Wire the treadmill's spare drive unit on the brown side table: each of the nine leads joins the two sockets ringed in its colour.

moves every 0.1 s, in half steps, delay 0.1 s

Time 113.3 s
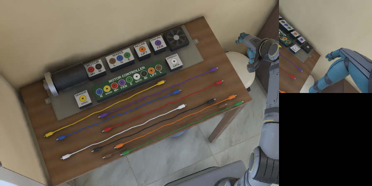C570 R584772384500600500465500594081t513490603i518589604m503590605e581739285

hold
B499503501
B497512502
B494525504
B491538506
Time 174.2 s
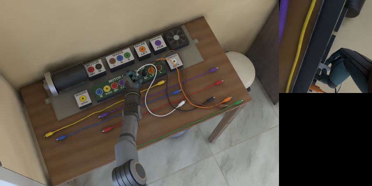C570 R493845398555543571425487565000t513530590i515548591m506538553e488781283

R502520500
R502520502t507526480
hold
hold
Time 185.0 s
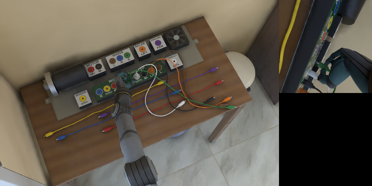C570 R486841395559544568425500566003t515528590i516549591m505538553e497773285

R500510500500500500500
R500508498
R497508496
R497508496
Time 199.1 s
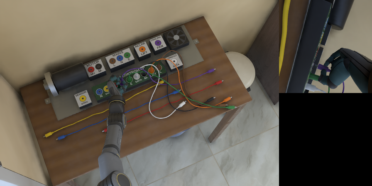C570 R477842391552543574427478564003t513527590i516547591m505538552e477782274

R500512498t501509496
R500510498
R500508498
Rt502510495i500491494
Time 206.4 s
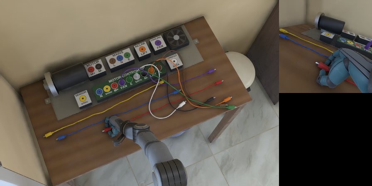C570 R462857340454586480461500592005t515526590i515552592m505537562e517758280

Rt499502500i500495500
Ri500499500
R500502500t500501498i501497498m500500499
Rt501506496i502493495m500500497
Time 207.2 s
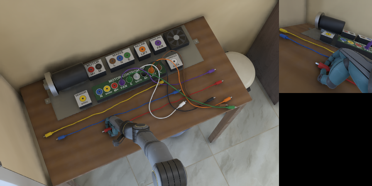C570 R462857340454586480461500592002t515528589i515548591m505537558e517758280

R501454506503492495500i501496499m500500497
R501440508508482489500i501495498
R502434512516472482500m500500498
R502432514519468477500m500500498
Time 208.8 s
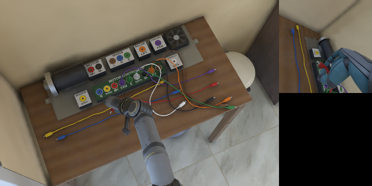C570 R473819354500598521413489548002t515528590i515548592m506538552e516746264

R523488561543490478500
R505496566545496477500
R494500568545502477500t501507498i501493497
R481504567543508478500t501508497i502492496
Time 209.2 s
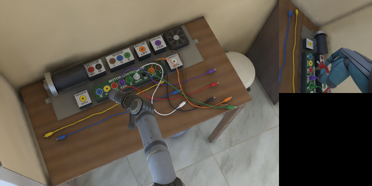C570 R476817366510589545410489542002t515528590i515548592m506538552e516747267

R475510566541514476500t501509496i502491495
R473514566539518474500t501510495i502490494
R473520563539520474500t501511495i501488493
R472528559536522473500t502512494
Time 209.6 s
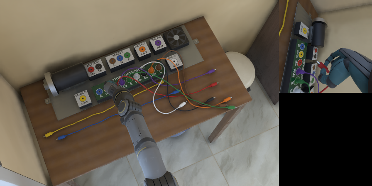C570 R472819377527574561412492548002t515528590i517548592m506538552e508752271

R473538550534524473500i501488492e388560510
R476546542532526471500e377574501
R482552531530528471500
R487558520528528472500
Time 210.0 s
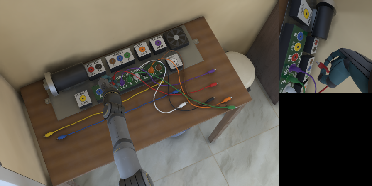C570 R469826385546557568419496559002t516528590i516547592m506538552e489763272

R492562511523522477500
R495562505
R498552500t501510495i501490494
R500532500t501506497i501494496
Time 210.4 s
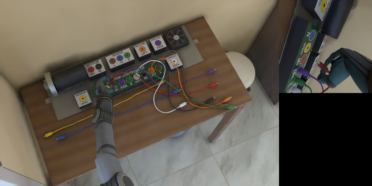C570 R468836386558544568425498566002t516528590i517547592m506538552e479774272

Rt501505498i500495497
Ri498494496
Ri499494497
hold
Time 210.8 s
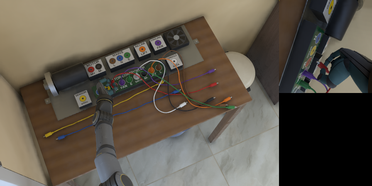C570 R468838386558544568425498566003t516528590i515548591m506538552e479776272

hold
hold
R502498500
R504498499
hold
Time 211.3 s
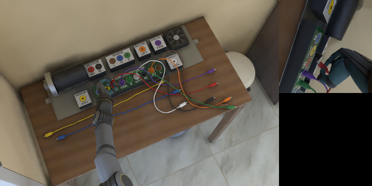C570 R468838386558544568425498566003t516528590i515548592m506538552e479775272

hold
hold
R507506505495500493500
R510514511490500487500
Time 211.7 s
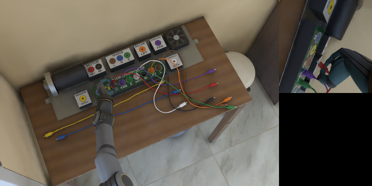C570 R468837386558544568425498566003t516528590i515548592m506538552e479775272

R512520514485500482500
R512520514485500482500
R509518509
R507514505
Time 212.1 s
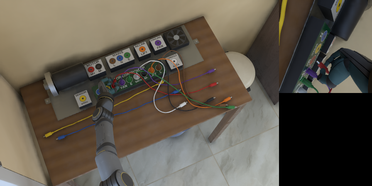C570 R470841388563543565425510566003t516528590i515548592m506538552e480778276

R502512502
R500512500
R498510498
R495506495
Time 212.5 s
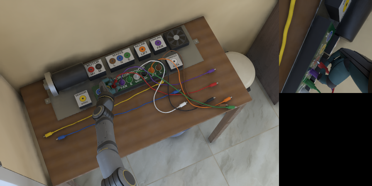C570 R471843389563543564425512566003t516528590i515548592m506538552e480779276

R495506491
R493506491t500508497i501493496
R495506493t501509496i502492495
Rt501510495i502490494
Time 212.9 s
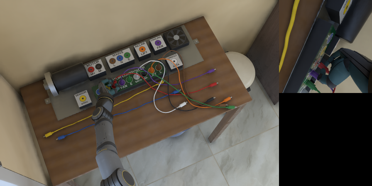C570 R470843388563543564425512566002t515528590i515548592m506538552e479779275

Rt501511495i502489493
Ri503488492
Ri502487492
Rt502511495
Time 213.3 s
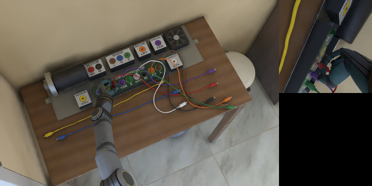C570 R470843387563543564425512566002t515529590i516548592m506538552e479779275

hold
R500498500
R500490500
R500480500
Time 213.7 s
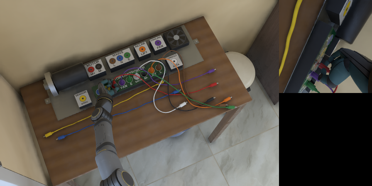C570 R470843387563543564425512566002t515529590i515548592m506538552e479779275

R500472498t502509496i502489493
R500472498t501505498i501493496
Rt501504498
hold
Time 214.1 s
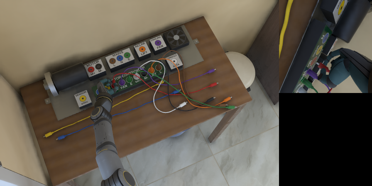C570 R469839387563543564425512565002t515528590i517548592m506538552e481776275

Ri501494497
hold
hold
R505506503
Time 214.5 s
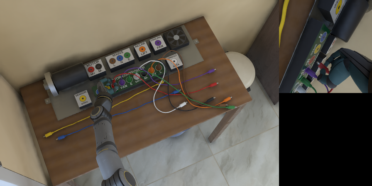C570 R469839387563543564425512565003t516527590i516548592m506538552e481776275

R507514505500500502500
R507518505
R505518503
R502514502
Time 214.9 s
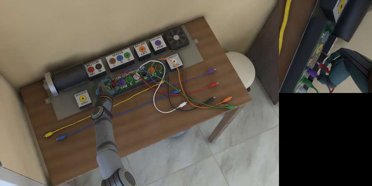C570 R470841388563544564425511566003t516527590i516548592m506538552e480778275

R500512500
hold
R497506496
R497506494e487508492
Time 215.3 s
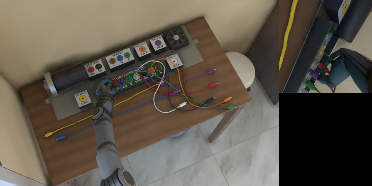C570 R470843388563544564425511566003t516527590i516548592m506538552e480779276

R497508494t502507498i501493496e488506490
R497506496t502508497i501492495e491506495
Rt502509496i502491494e498502498
Rt502510495i502489493
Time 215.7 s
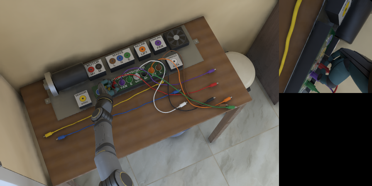C570 R469843387563543565425511565002t516528590i516548592m506538552e478780275

Rt502511495i502488492
Ri500486491
Rt502511495
Ri503488492
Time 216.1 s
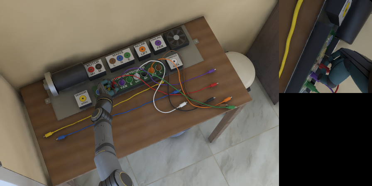C570 R469844387563544564425511565002t516528590i515548592m506538552e478780275

R504506499503500504500t503519490i504482486m500500501
R506510499507500507500t505527481i507476477
R506516499510500511500t505527480i507475476
R506522499510500511500t505528480i507474476
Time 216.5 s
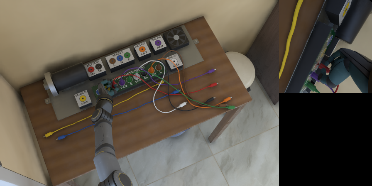C570 R469844387562543566425508566002t515529590i515548592m506538553e476781273

R506524499509500509500e487520496
R504526497507500507500m500500499e493514497
R502526498505500505500e496514503
Rt505526479e499512506
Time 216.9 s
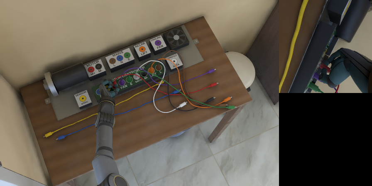C570 R470846387560543568425500566000t514530590i515549592m506538553e475783272

R500518502
hold
hold
hold
